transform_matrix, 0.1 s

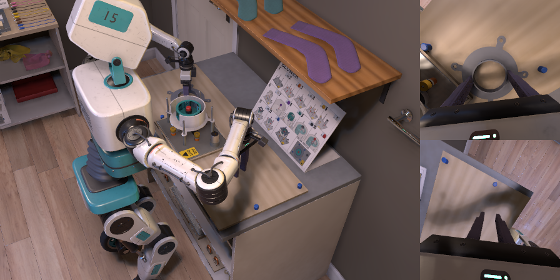R 380 -330 946, 0 0 -100, -95 -31 0, 33. L 463 297 832, 0 0 -100, 50 87 0, 99. Base. Camera -227 -1247 2142, 34 64 -69, 89 -46 0
right matrix: 0.312 -0.950 0.001 0.380 -0.950 -0.312 -0.001 -0.330 0.001 -0.001 -1.000 0.946; gripper: 0.033
left matrix: -0.869 0.496 0.002 0.463 0.496 0.869 0.002 0.297 -0.001 0.003 -1.000 0.832; gripper: 0.099
base: 0.000 0.000 0.000

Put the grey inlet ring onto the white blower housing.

right matrix: 0.312 -0.950 0.000 0.380 -0.950 -0.312 0.000 -0.330 0.000 0.000 -1.000 0.946
left matrix: -0.864 0.503 0.003 0.463 0.503 0.864 0.002 0.296 -0.001 0.003 -1.000 0.852; gripper: 0.090
